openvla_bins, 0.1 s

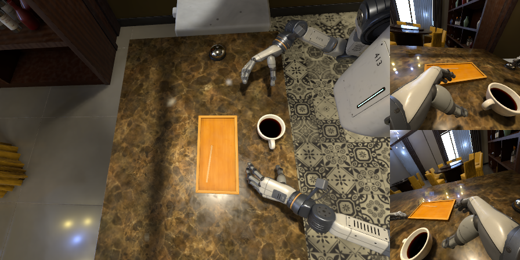R 245 -186 795, -7 96 27, -99 -10 8, 88, tips 15 -5 124, 21 98 126, 4 98 125, -12 99 122, -28 98 106. L 247 133 737, 1 -48 88, 100 5 2, 87, tips 15 3 125, 21 -99 126, 4 -98 125, -12 -99 122, -28 -99 105. Camera 1739, -10 -33 -94

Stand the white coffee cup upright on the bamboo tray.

137 141 134 133 128 122 235 128 128 128 128 128 128 128 128 128 128 128 128 128 128 128 138 120 133 127 135 123 235 128 128 128 128 128 128 128 128 128 128 128 128 128 128 128
